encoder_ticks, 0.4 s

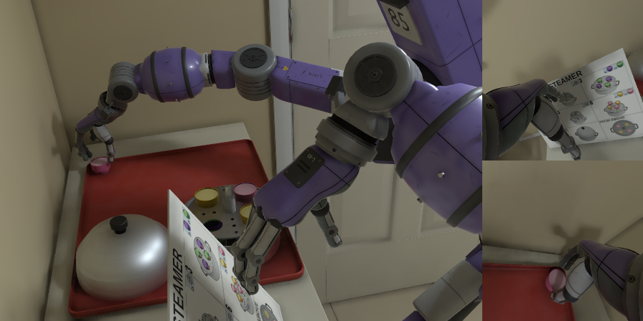R joints -34 126 52 36 98 -52 30, 640 -627 49, 0 0 -100, 71 -71 0, 51, tips 15 14 124, 24 80 126, 7 80 125, -10 41 66. L joints 155 44 -73 105 85 -102 60, 520 143 275, 0 0 -100, -100 0 0, 96, tips 15 12 123, 21 -106 124, 4 -106 125, -13 -107 122. Torso joints 238. Base. Camera 738 577 693, -31 -80 -51, -91 40 -7
1666,3485,2634,2462,3160,1454,2384,51,15,14,124,24,80,126,7,80,125,-10,41,66,3807,2543,1219,3239,3020,892,2727,96,15,12,123,21,-106,124,4,-106,125,-13,-107,122,238,0,0,2048

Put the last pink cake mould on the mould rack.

1649,3482,2633,2465,3161,1472,2391,51,15,13,124,23,80,126,7,80,125,-10,41,65,3807,2543,1218,3239,3020,892,2727,96,15,12,123,21,-107,123,4,-106,125,-13,-107,122,238,0,0,2048
